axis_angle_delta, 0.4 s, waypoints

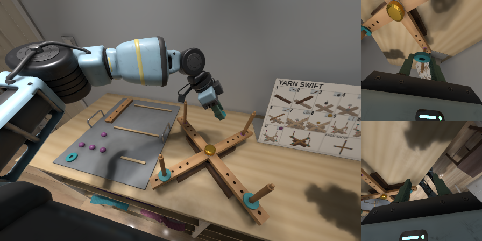R 393 -393 230, -16 18 -97, -73 -68 0, 56. L 573 -39 205, 6 -59 -81, 100 9 0, 41. Base. Head 14 43. Camera 197 20 489, 71 17 -68, 24 -97 0

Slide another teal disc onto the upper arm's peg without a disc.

right position: 0.0 0.0 0.0; rotation: 0.93 -0.31 -0.18 0.1
left position: 3.6 -10.7 2.2; rotation: -0.01 -0.03 -1.00 6.1; gripper: 3.1
base: 0.0 0.0 0.0
head: -0.2 -0.1
